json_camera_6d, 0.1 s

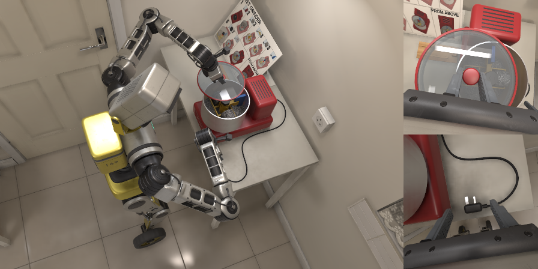R 67 73 1539, 27 30 91, 38 84 -39, 76. L 86 -247 1496, 41 29 87, 28 87 -42, 31. Base. Camera 1491, 7 -46 -89
{"right": {"position": [0.067, 0.073, 1.539], "rotation": [0.883, -0.455, -0.114, 0.380, 0.837, -0.394], "gripper": 0.076}, "left": {"position": [0.086, -0.247, 1.496], "rotation": [0.871, -0.410, -0.271, 0.278, 0.866, -0.415], "gripper": 0.031}, "base": [0.000, 0.000, 0.000]}

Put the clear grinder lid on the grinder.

{"right": {"position": [0.067, 0.073, 1.540], "rotation": [0.883, -0.454, -0.114, 0.380, 0.837, -0.393], "gripper": 0.076}, "left": {"position": [0.105, -0.202, 1.475], "rotation": [0.881, -0.355, -0.312, 0.202, 0.879, -0.431], "gripper": 0.001}, "base": [0.000, 0.000, 0.000]}
